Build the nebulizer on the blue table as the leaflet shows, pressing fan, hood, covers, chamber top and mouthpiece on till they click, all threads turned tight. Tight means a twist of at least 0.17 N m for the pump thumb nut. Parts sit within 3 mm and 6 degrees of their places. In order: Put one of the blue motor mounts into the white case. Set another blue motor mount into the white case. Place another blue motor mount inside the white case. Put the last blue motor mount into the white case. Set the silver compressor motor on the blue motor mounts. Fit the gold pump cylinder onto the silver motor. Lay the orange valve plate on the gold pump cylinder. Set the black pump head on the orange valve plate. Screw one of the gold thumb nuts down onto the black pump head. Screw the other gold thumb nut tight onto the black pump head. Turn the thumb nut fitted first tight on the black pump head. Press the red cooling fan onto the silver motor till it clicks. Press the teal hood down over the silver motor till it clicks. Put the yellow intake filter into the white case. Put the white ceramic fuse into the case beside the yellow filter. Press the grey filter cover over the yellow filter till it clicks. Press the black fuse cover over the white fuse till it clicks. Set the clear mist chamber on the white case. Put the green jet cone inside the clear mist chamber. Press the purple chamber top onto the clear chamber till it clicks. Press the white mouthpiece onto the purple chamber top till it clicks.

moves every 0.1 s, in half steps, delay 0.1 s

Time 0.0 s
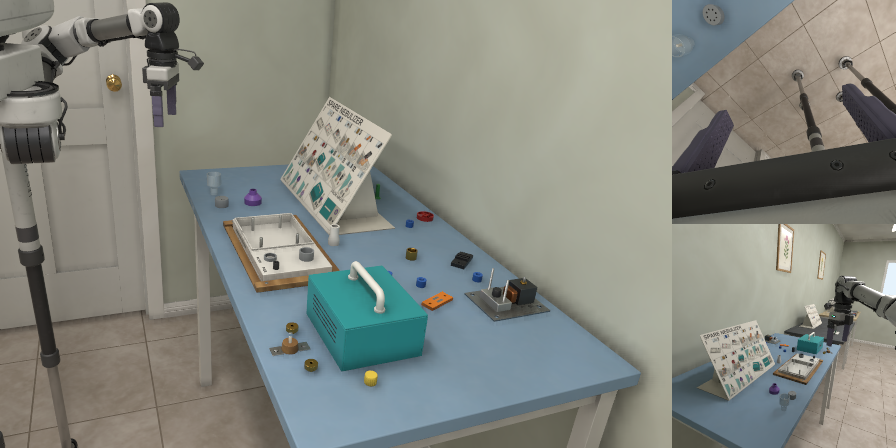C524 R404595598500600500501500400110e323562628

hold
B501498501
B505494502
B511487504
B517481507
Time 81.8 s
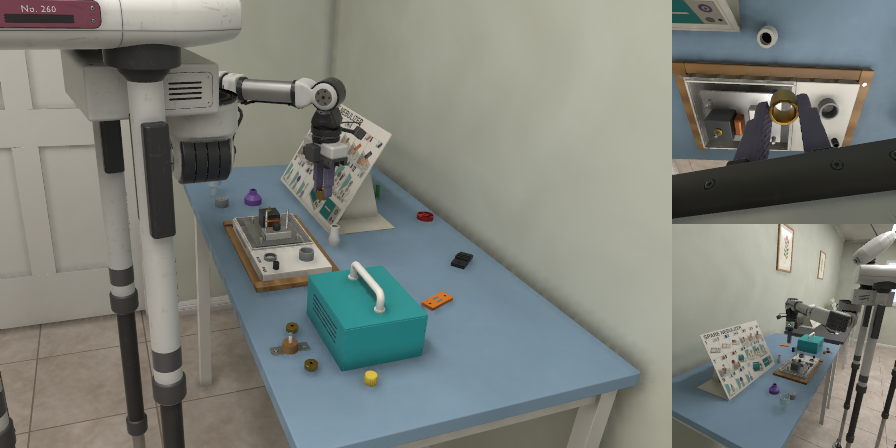C524 R496625570501600500556500417026e407575585

R397518505499526503500
R411540504499526503500
R429560503500526500500
R459566500500516500500
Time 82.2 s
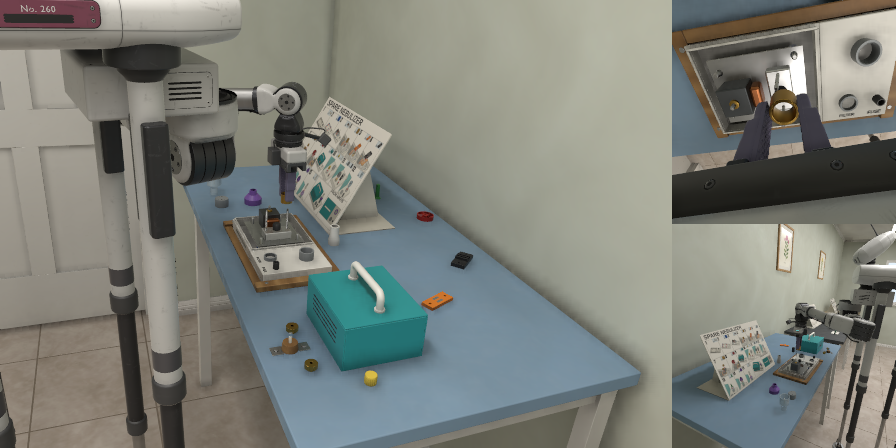C524 R477633571500600500539500408026e388582573

R486556499
R500534500
hold
hold
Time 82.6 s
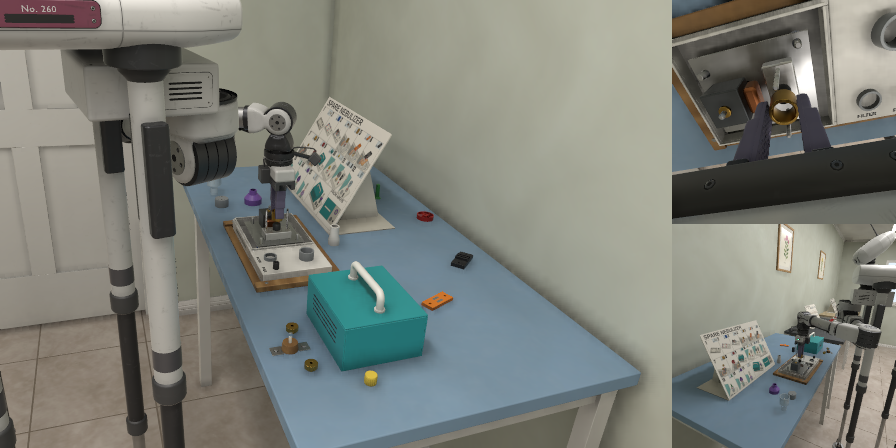C524 R476640571500600500537500407026e386586571

hold
R500502500
R498508501
R498512501
R500514500
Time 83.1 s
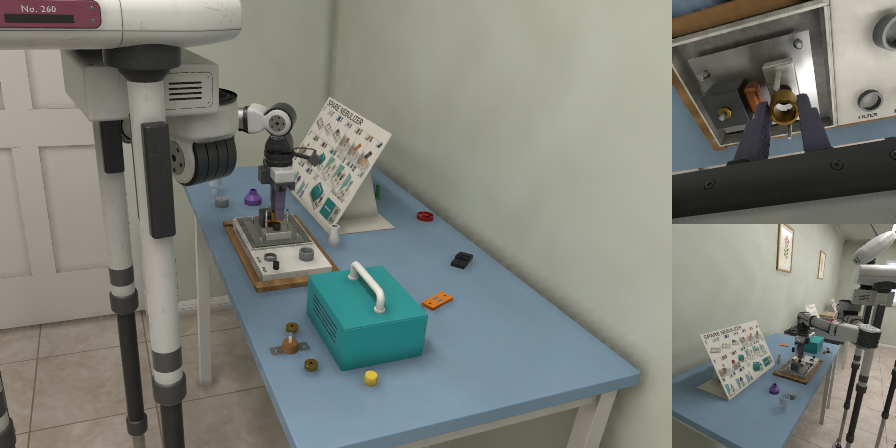C524 R475641571500600500537500407026e385587571

R501514502
R501516502
hold
R500504500
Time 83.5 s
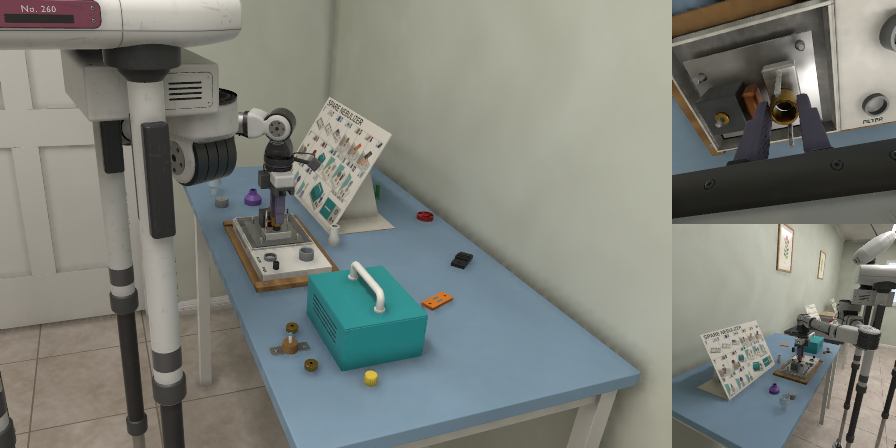C524 R476645571500600500537500407026e385588571

hold
hold
R500506500
R500512500
R500514500
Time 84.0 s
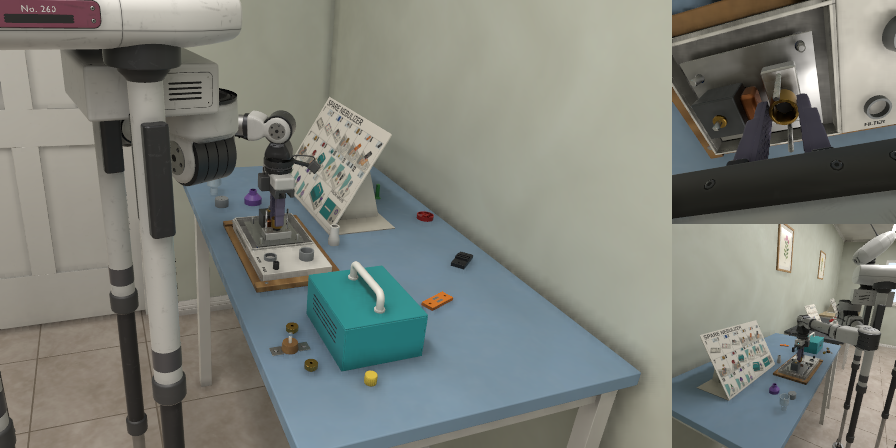C524 R476646571500600500537500407026e385589571

R500512500
hold
hold
R500502500500502500510
R500500500500502500507
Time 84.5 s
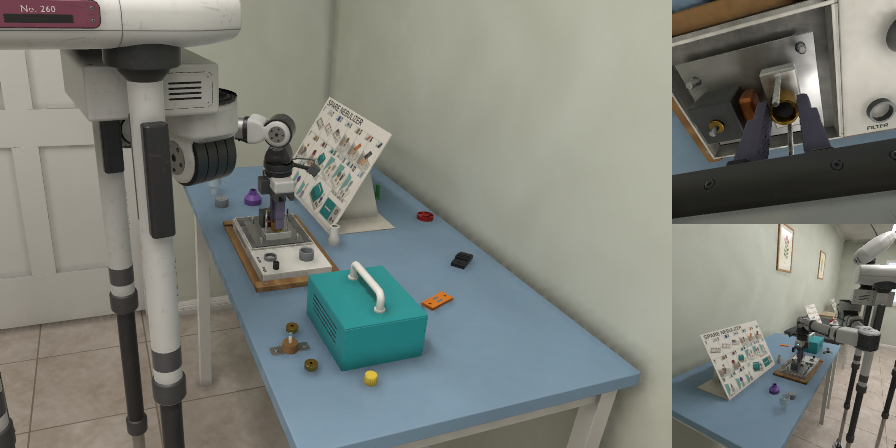C524 R476647571500600500537500407026e385589571

hold
hold
hold
hold
